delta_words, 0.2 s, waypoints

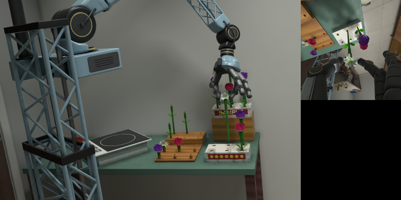R 282 384 1673, -20 90 -39, 76 -11 -64, 40, tips 0 -33 176, 30 100 174, 0 30 178, -30 101 174. Camera 666, -3 21 98, 99 13 0

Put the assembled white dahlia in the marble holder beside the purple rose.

R down 6 cw 1 close 15t500505499i500500500m500491498r500500500
